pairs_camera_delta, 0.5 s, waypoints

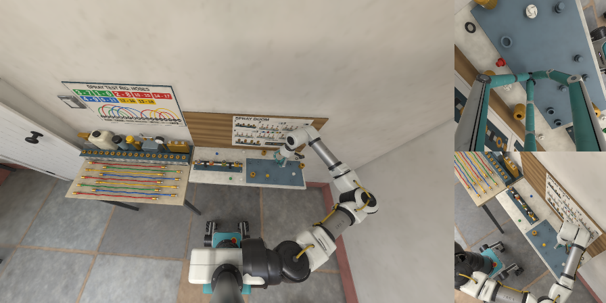R 340 70 1023, 0 47 88, -90 39 -21, 7, tips 0 -9 197, 10 5 198, -9 4 198. Base. Camera 980, -1 -47 -88

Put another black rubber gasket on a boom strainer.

position x=-192 y=-26 z=-51 rotation rx=-0.1 ry=+0.0 rz=+0.0 grip=+1 thumb thumb_x=+0 thumb_y=+14 thumb_z=-6 index index_x=-20 index_y=-11 index_z=-9 middle middle_x=+20 middle_y=-11 middle_z=-9 | base forward=+0 left=+0 turn_left=+0.0
